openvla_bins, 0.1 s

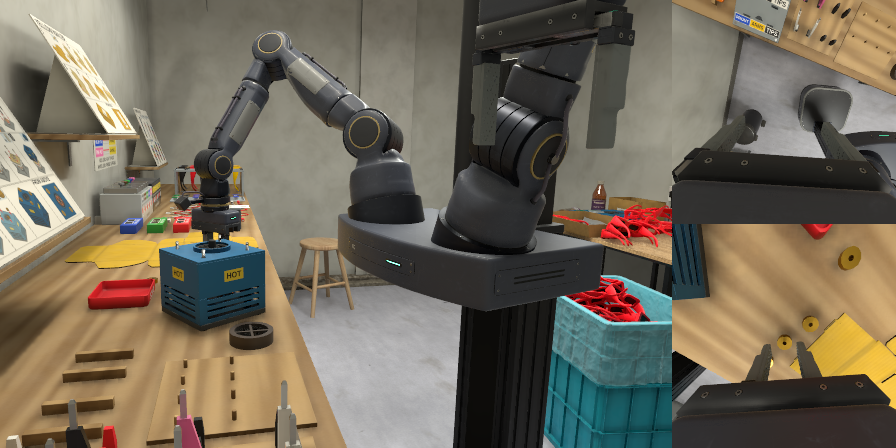R -278 86 1168, -1 99 17, -84 -10 53, 35. L 170 -78 429, -2 98 17, -47 -16 87, 110. Base. Camera 337, 2 -98 -17

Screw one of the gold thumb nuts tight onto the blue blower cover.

128 128 128 128 128 128 82 128 128 128 128 128 128 255 128 128 128
